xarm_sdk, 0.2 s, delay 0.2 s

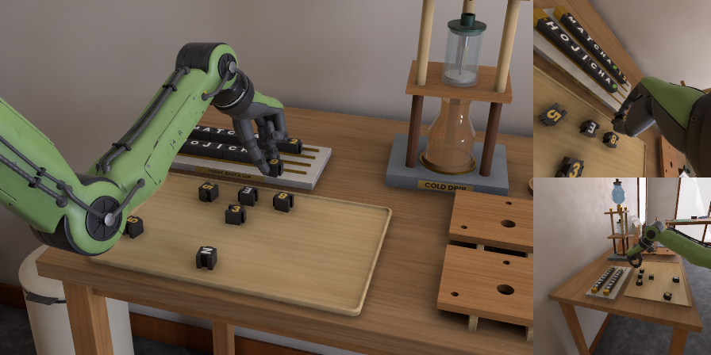R 621 -283 69, 3 -32 -95, 99 10 -1, 10, tips 15 29 124, 16 63 126, 7 45 62, -10 42 56. Base. Camera -245 -778 596, 76 44 -49, 50 -87 0
arm.set_servo_cartesian([620.5, -283.5, 68.9, -179.5, 18.9, 95.9])
arm.set_gripper_position(85)
arm.move_thumb(15.1, 29.1, 124.5)
arm.move_index(16.1, 62.6, 125.7)
arm.move_middle(6.7, 44.8, 62.4)
arm.move_ring(-9.9, 42.4, 56.0)
base.move(0.0, 0.0, 0.0)

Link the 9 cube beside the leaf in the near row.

arm.set_servo_cartesian([693.9, -260.1, 64.3, -180.2, 18.9, 101.3])
arm.set_gripper_position(0)
arm.move_thumb(16.4, 46.0, 119.5)
arm.move_index(18.2, 46.3, 120.4)
arm.move_middle(6.7, 44.4, 62.9)
arm.move_ring(-9.9, 42.5, 55.8)
base.move(-0.1, 0.0, 0.0)
